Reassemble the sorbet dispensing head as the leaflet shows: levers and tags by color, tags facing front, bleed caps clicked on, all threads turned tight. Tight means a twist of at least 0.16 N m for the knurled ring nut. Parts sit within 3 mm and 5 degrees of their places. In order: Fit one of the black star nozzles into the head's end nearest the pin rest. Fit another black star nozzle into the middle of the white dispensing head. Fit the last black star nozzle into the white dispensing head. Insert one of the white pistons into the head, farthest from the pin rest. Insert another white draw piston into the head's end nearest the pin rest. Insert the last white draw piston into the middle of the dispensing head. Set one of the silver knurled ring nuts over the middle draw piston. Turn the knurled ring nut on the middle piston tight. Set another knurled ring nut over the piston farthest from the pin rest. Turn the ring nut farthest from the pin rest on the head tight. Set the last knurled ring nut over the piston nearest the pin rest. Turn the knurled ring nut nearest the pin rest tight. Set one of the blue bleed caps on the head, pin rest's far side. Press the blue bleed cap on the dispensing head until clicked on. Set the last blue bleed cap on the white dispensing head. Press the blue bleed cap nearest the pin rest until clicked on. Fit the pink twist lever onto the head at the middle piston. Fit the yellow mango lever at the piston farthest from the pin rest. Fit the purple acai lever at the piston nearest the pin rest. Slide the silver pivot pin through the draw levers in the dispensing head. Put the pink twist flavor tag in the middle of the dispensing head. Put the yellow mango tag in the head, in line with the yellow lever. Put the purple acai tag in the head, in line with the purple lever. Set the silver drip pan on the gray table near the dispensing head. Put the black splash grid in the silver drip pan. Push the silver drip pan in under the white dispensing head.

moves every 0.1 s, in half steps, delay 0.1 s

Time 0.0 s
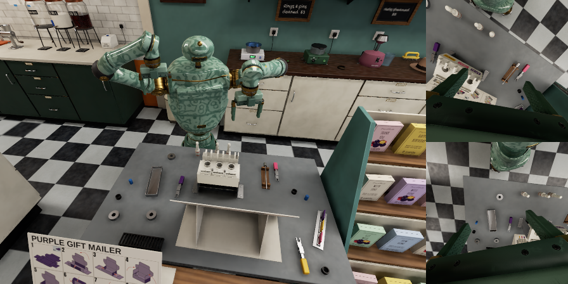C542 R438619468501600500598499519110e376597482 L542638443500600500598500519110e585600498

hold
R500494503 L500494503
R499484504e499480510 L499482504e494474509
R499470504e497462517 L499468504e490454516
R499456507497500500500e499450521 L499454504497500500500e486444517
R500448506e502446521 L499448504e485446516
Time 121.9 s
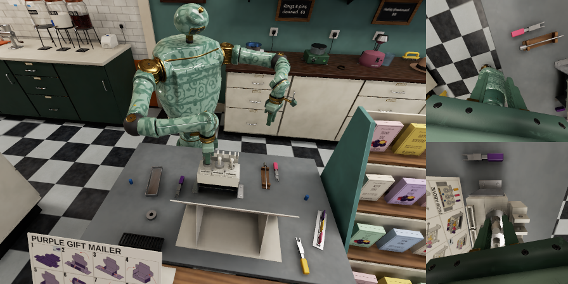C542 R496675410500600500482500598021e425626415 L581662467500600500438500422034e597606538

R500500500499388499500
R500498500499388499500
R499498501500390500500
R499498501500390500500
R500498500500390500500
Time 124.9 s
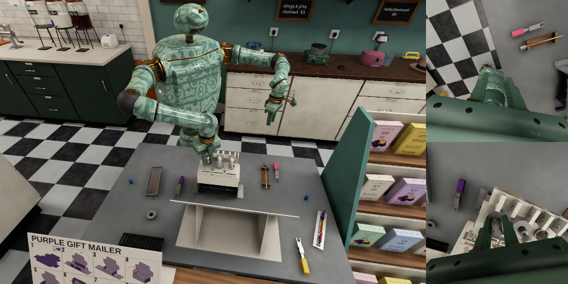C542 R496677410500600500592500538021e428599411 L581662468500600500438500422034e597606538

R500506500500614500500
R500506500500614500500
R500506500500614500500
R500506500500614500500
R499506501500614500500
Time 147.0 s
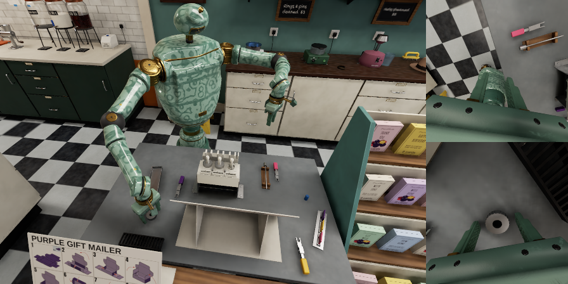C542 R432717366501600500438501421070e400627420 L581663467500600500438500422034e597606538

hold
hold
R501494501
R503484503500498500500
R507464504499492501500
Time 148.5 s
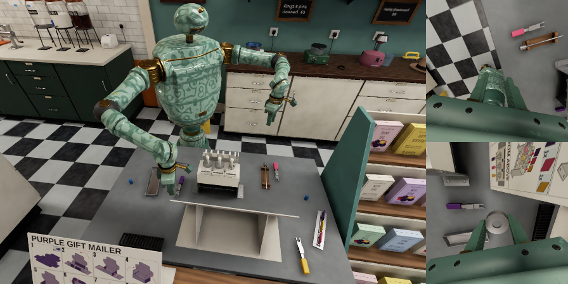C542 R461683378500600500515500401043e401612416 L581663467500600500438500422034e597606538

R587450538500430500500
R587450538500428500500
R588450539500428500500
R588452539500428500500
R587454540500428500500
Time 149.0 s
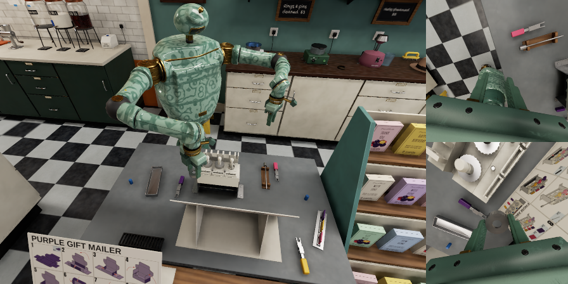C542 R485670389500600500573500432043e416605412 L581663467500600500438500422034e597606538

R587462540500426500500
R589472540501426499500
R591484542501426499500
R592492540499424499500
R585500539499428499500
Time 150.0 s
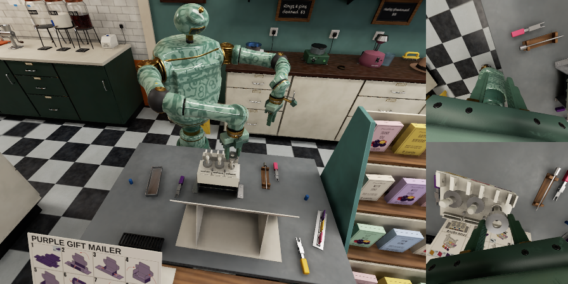C542 R524665406500600500593500537043e454599416 L581663467500600500438500422034e597606538

hold
hold
R497504500
R496510499
R496518499
R497522500
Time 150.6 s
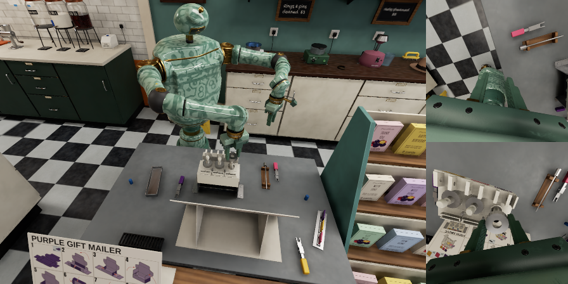C542 R524666406500600500593500537043e454600416 L581663467500600500438500422034e597606538

R500526500
R500528500
R499528501
R499528501
R500522500
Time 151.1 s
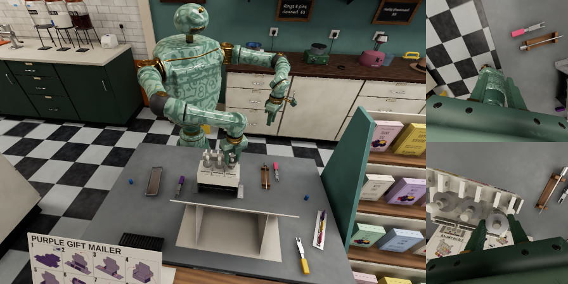C542 R524673405500600500593500537043e454604417 L581663467500600500438500422034e597606538

R500514500
R499506501
hold
hold
hold
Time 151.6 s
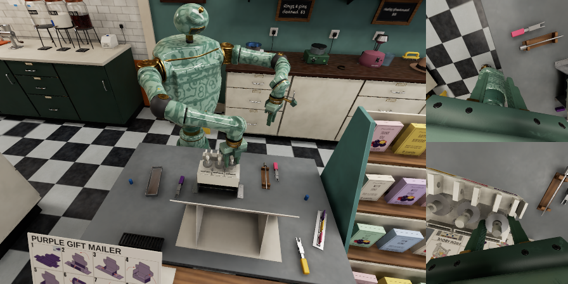C542 R524677405500600500593500537043e454606417 L581663467500600500438500422034e597606538

R500508500
R500516500500506500500
R499512501500538500500
R500502500500574500500
R500502500500592500500
R500502500500596500500
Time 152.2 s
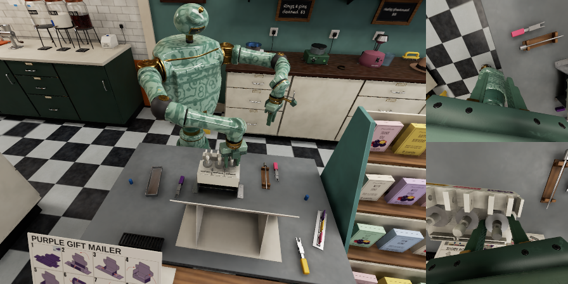C542 R524679406500600500599500511043e455608417 L581663468500600500438500422034e597606538

R500502500500598500500
R500502500500592500500
R500502500500558500500
R500502500500522500510
R500502500500504500505
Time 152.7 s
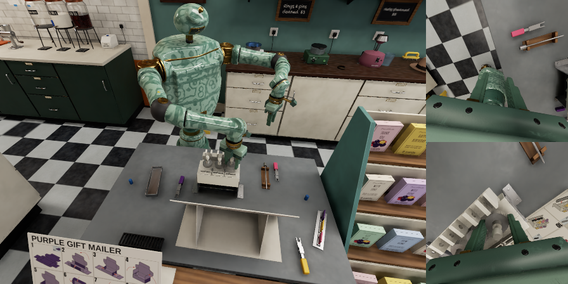C542 R524679405500600500579500438042e454610417 L581663467500600500438500422034e597606538

hold
hold
R497496503
R499482501
R500468500
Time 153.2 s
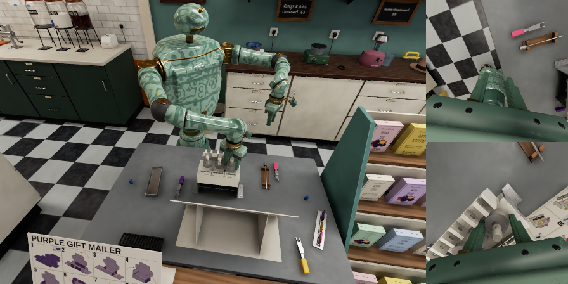C542 R524679406500600500578500437047e454611417 L581663467500600500438500422034e597606538

R499476501
R499490501
hold
R500500500500500500474
hold
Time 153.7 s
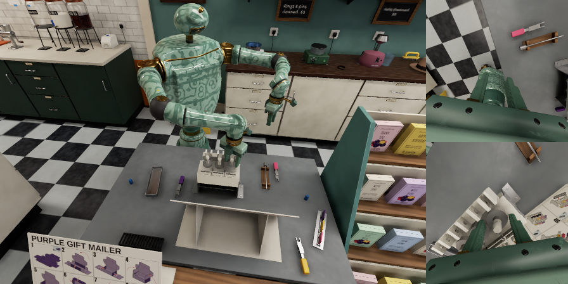C542 R524675405500600500578500437047e454608417 L581663467500600500438500422034e597606538

hold
hold
hold
R499508501
R499514501500508500500
R500512500500544500500e500520503
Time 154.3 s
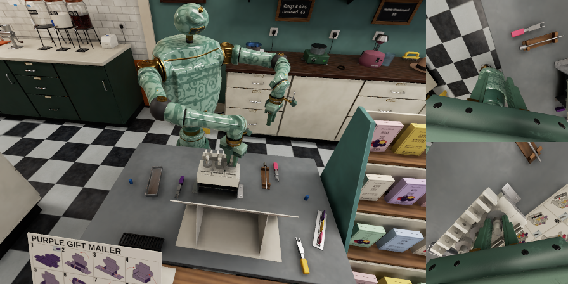C542 R524676406500600500577500436021e454609417 L581663467500600500438500422034e597606538

R500506500500584500500e499524501
R500506500500604500500
R500506500500608500500
R500506500500610500500
R500506500500610500500
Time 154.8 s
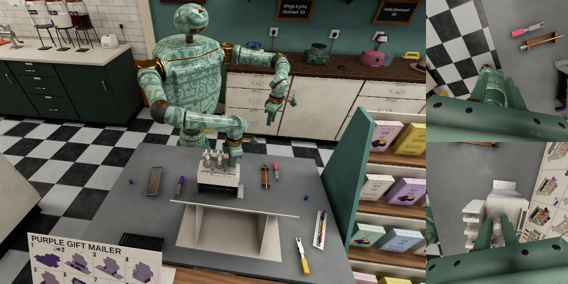C542 R524676406500600499508499400022e453613417 L581663467500600500438500422034e597606538

R500506500500610500500
R499506501500610500500
R499506501500608500500
R499506501501608501500e499528507
R499506501501610501500
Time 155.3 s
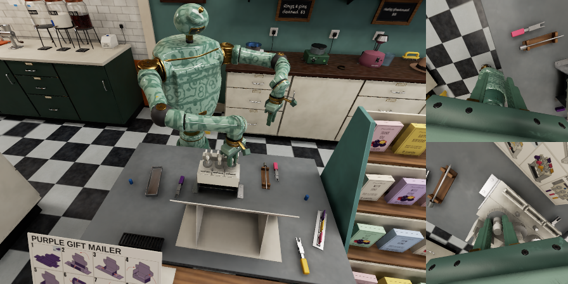C542 R524676405500600499421500438021e453617417 L581663467500600500438500422034e597606538

R500506500500610500500
R500506500500610500500
R499506501501610501500e500512503
R499506501501610501500
R499506501501610501500e499506501
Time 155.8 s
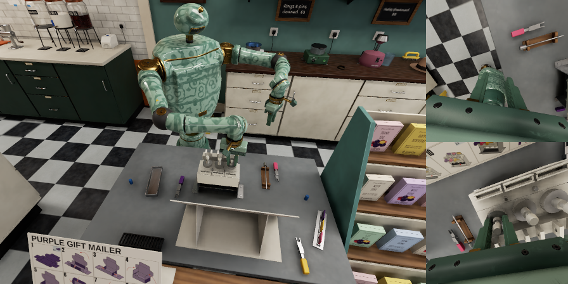C542 R524676405500600500406500533022e454621419 L581663467500600500438500422034e597606538

R497506500501610501500e499500501
R497506500501608501500
R496504501501608501500e497502500
R497504503501608501500
R497504503501610501500
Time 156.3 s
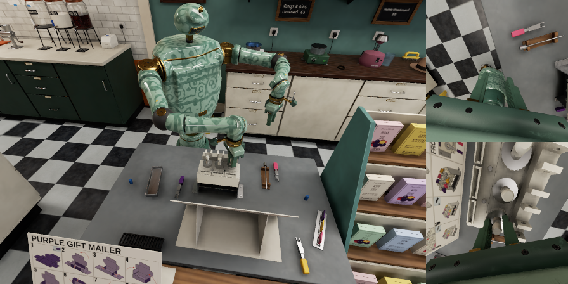C542 R524677405500600500476500597022e453622419 L581663467500600500438500422034e597606538

R499504501501602501500
R499504501503566500500
hold
hold
hold
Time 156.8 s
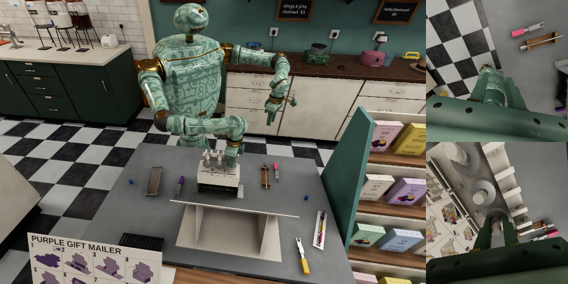C542 R524677405500600500534500594021e454625420 L581663467500600500438500422034e597606538

R497498503
R497492503500494500500
R499492501500456500500
R500494500500414500500
R500498500500394500500
R499500501500392500500
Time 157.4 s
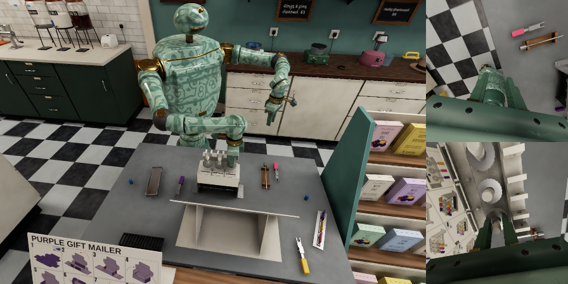C542 R524676405500600500503500600021e453622419 L581663467500600500438500422034e597606538

R499498501501392499500
R500498500500392497500
R500498500499392499500
R500498500500390500500
R499498501500390500500
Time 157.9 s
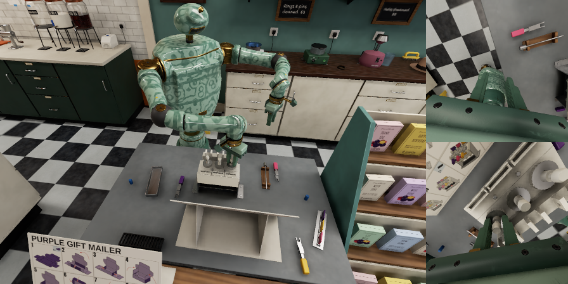C542 R524676405500600500417500556021e453617418 L581663467500600500438500422034e597606538

R499500501500390500500
R500500500499392499500
R500498500501392499500
R499498501500390500500
R499498501500390500500
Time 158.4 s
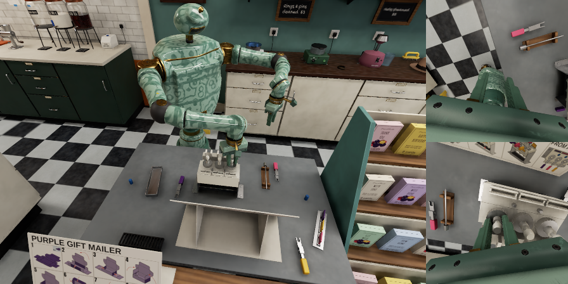C542 R524676405500600500409500460021e454612417 L581663467500600500438500422034e597606538

R500498500500392500500
R500498500501392499500
R500500500501392499500
R497500500499390499500
R499500501499392499500
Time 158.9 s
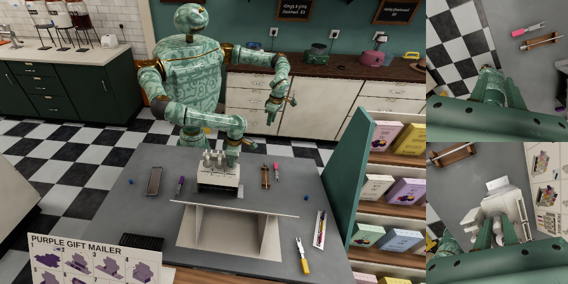C542 R524676405500600500486500401021e454607417 L581663467500600500438500422034e597606538

R500498500500392500500
R500498500501390501500
R500498500500390500500
R499498501501390499500e499498499
R499500501501392499500
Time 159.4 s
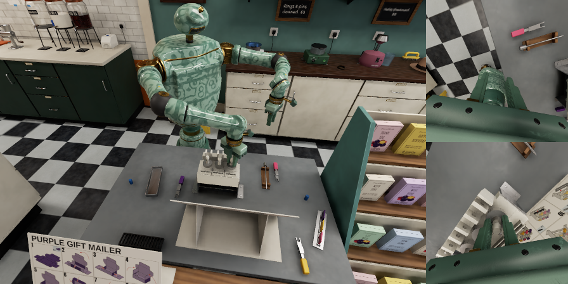C542 R524675405500600500576500435021e455604417 L581663467500600500438500422034e597606538

R499500501500392500500
R500498500500390500500
R499498501500390500500
R499500501500398500500
R499508501500436500500
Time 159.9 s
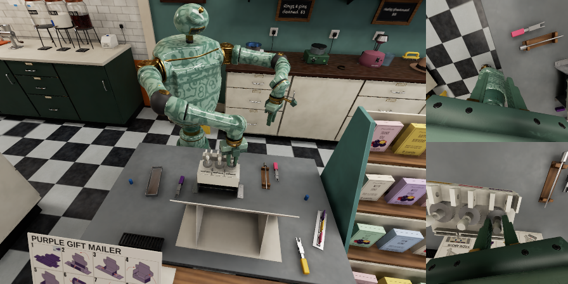C542 R524675405500600500595500530021e455602417 L581663467500600500438500422034e597606538

R500512500500484500500
R500510500500542500500
R500508500500586500500
R500508500500606500500
R500508500500612500500
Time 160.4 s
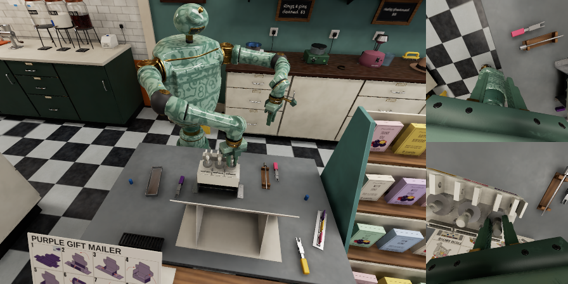C542 R524677406500600500596500528022e456602417 L581662468500600500438500422034e597606538

R500506500500612500500
R500506500500612500500
R500506500500612500500
R500506500500612500500
R500506500500612500500
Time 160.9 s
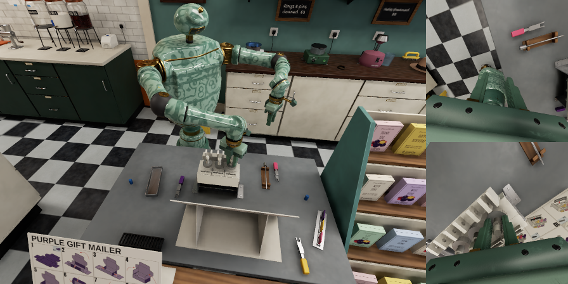C542 R524677406500600500575500434021e455605417 L581663468500600500438500422034e597606538

R500506500500612500500e497524500
R500506500500612500500
R499506499500612500500
R499506499500612500500
R499506499500612500500
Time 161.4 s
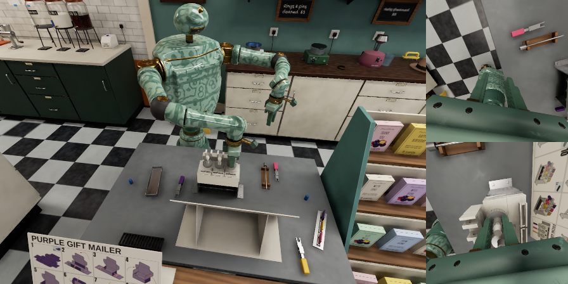C542 R524677406500600500484500401022e454609417 L581662468500600500438500422034e597606538

R497506500500612500500
R499506501501612501500
R499506501501612501500
R499506501500612500500
R497506500500612500500
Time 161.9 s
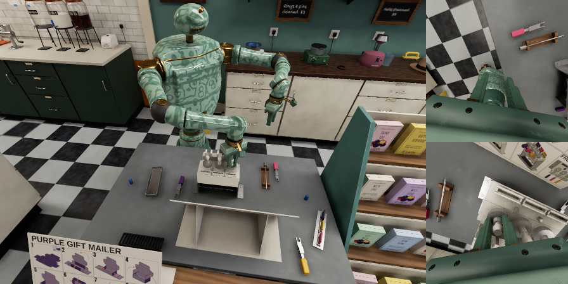C542 R524677406500600500408500461022e454612417 L581663467500600500438500422034e597606538

R497504500501612501500
R499504501501612501500
R499504501500612500500
R497504500500612500500e497528506
R497504500501612501500
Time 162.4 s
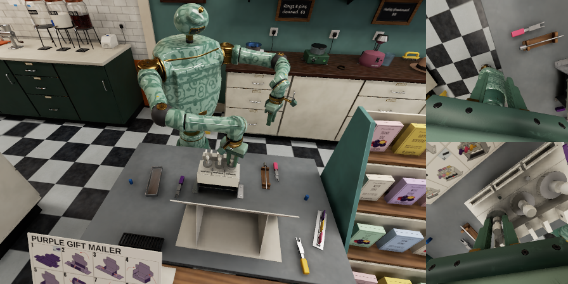C542 R524677406500600500418500557022e453617418 L581663467500600500438500422034e597606538

R499504501501612501500
R499504501501612501500
R499504501501612501500
R499504501500604500500
R497504503500568500500
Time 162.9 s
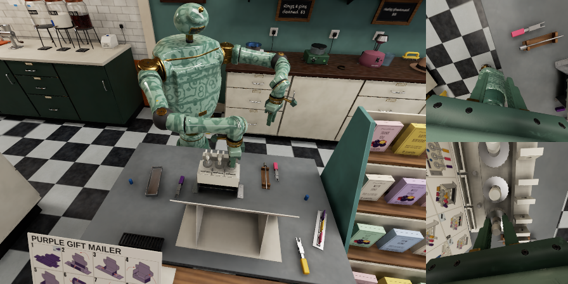C542 R524677405500600500505500600022e454622419 L581663467500600500438500422034e597606538

hold
R499504501503506500500
hold
hold
R499498501
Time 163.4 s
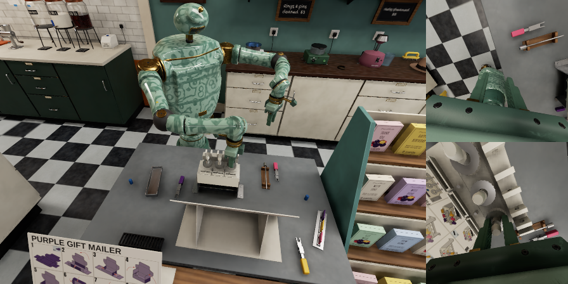C542 R524677405500600500534500594022e454624420 L581662468500600500438500422034e597606538

R499492501500494500500
R499492501500458500500
R499494501500416500500
R499498501500396500500
R499498499500392500500
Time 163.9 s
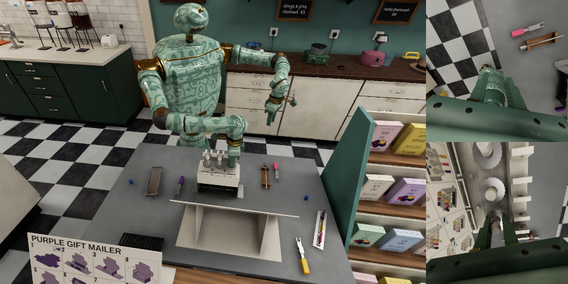C542 R524676406500600500493500600021e453622419 L581663467500600500438500422034e597606538

R499500499500392500500
R499498501501390499500
R499498501501390499500
R499500501499392499500
R500500500499392499500
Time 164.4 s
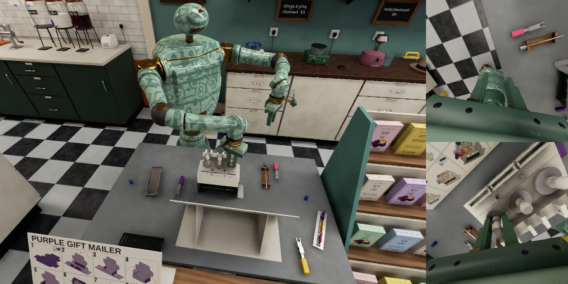C542 R524676405500600500412500547021e453616418 L581663467500600500438500422034e597606538

R500498500500390500500
R500498500500390500500e501490499
R499500501500392500500
R499498501501392499500
R500496500501390499500
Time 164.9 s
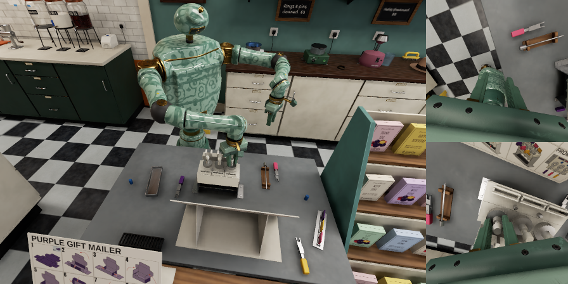C542 R524676405500600500413500451021e454612417 L581663467500600500438500422034e597606538

R499500501500390500500
R499500501499392499500
R500500500500392500500
R499498499500392500500
R499498501501390499500
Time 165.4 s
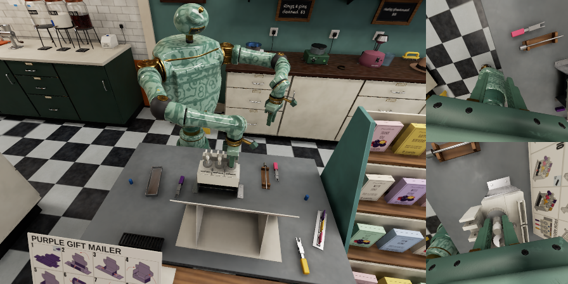C542 R524676405500600500495500400021e454608417 L581663467500600500438500422034e597606538

R499498501501390499500
R500498500500390500500
R500500500500392500500
R499500501500392500500
R499498501500390500500
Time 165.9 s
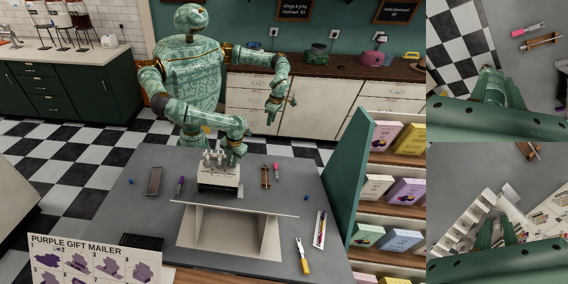C542 R524676405500600500582500443021e455604417 L581663467500600500438500422034e597606538

R500498500500390500500
R500498500501392499500
R500498500501392499500
R499502501500398500500
R499508501500434500500
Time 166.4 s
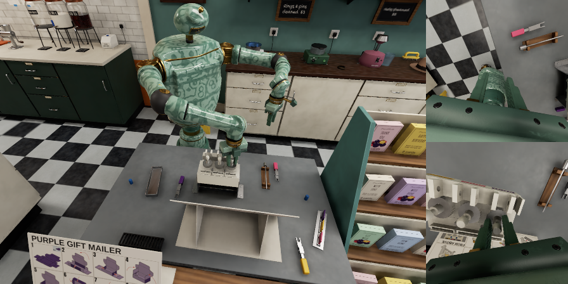C542 R524676405500600500592500539021e455601417 L581663467500600500438500422034e597606538

R499512501500484500500
R499510501500542500500
R499508501500586500500
R499508501501606501500e496520499
R499508501501612501500
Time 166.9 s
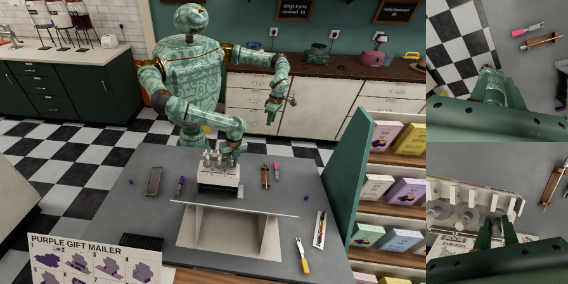C542 R524677405500600500598500518021e456602417 L581663468500600500438500422034e597606538

R499506501500612500500
R499506501500612500500
R499506501500612500500
R499506501500612500500
R499506501500612500500
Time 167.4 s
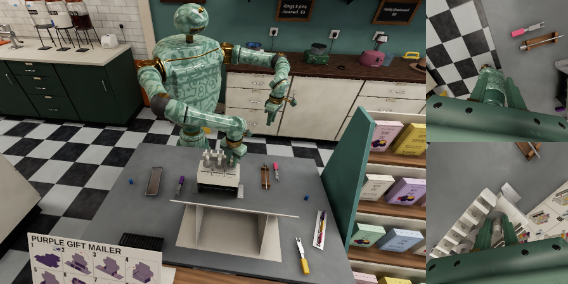C542 R524677405500600499568500426021e455605417 L581663467500600500438500422034e597606538

R500506500500612500500
R500506500500612500500
R500506500500612500500
R500506500500612500500
R500506500500612500500
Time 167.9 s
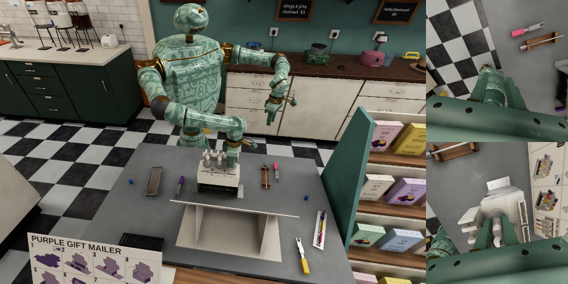C542 R524677405500600500473500404021e454608417 L581662468500600500438500422034e597606538

R500506500500612500500e496526501
R500506500500610500500
R500506500500612500500
R499506501500612500500
R499504501501612501500
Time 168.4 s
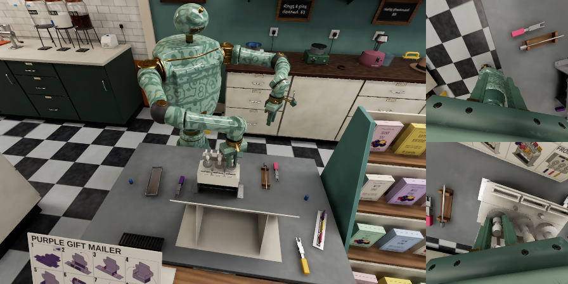C542 R524677405500600499404500471021e454613417 L581662468500600500438500422034e597606538

R500504500501612501500
R500504500500612500500
R500504500500612500500
R497504500501612501500
R499504501501612501500
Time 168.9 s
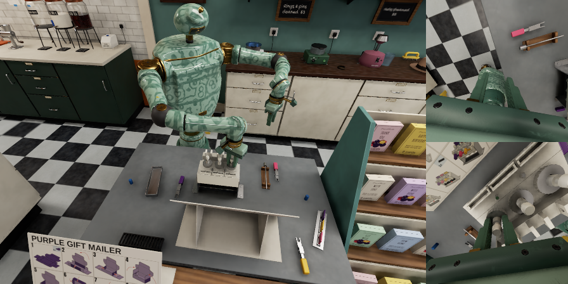C542 R524677405500600500425500566022e453617418 L581663467500600500438500422034e597606538

R497504500501612501500
R496504501501612501500
R497504503501612501500
R499504501501604501500e501530510
R499504501501568501500
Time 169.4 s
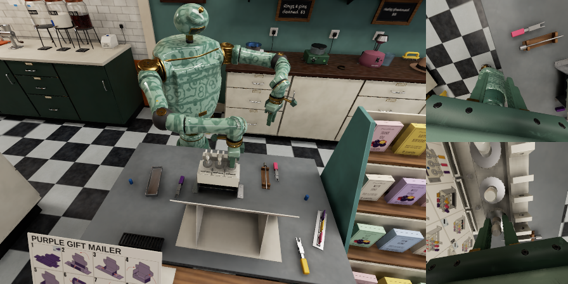C542 R524677405500600500515500599022e453622419 L581663467500600500438500422034e597606538

hold
hold
hold
R497498503
R497492503501494499500
R499492501501458499500
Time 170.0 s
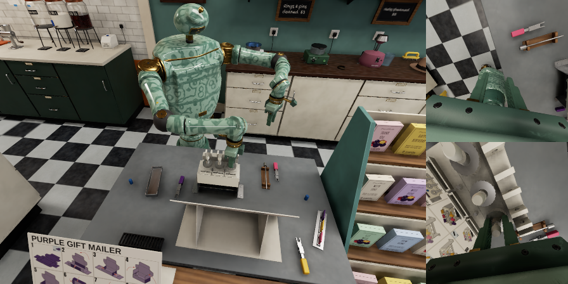C542 R524677406500600500533500594021e454625420 L581663467500600500438500422034e597606538

R500494500500420500500
R500498500500400500500
R500498500499394499500
R497500500499394499500
R497498500500394500500
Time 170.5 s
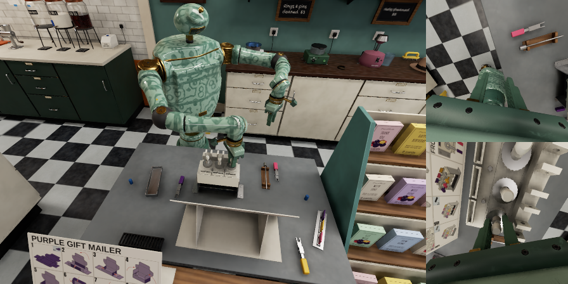C542 R524676405500600500456500590021e453620418 L581663467500600500438500422034e597606538

R499498501500394500500
R500498500500394500500
R500500500500394500500
R500500500501394499500
R499498501500394497500
